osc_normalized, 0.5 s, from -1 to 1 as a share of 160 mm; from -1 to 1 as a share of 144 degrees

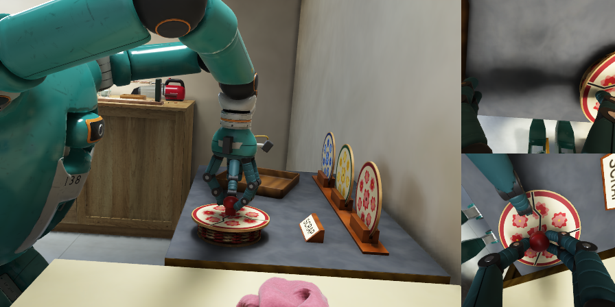R 463 -43 73, 0 0 -100, 95 -30 0, 21, tips 0 -19 145, 12 19 146, -12 19 146. L 463 104 45, -1 5 -100, 1 -100 -5, 126, tips 0 95 132, 12 -94 134, -12 -94 134. Base. Camera 486 -883 338, -3 98 -20, 100 5 6

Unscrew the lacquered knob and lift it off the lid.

[0.006, -0.009, -0.001, 0.001, -0.003, 0.412, 0.91, 0.000, 0.038, -0.031, 0.000, -0.031, -0.019, 0.000, -0.031, -0.019, 0.000, 0.000, 0.000, 0.000, 0.000, 0.000, -1.00, 0.000, -0.008, -0.001, 0.000, 0.000, 0.000, 0.000, 0.000, 0.000, 0.000, 0.000, 0.000]
